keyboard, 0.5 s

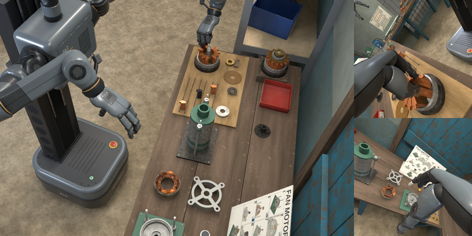R -125 958 701, 0 100 0, 91 0 -41, 96, tips 17 -13 122, 29 106 123, 6 107 125, -18 107 121. L 193 1230 1352, 11 98 -19, 56 10 82, 2, tips 17 -31 123, 24 -55 125, 6 -45 64, -13 -42 57. Base. Camera 2143, 4 80 60, 100 -5 0

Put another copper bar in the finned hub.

L> d2 f9 s2 x2
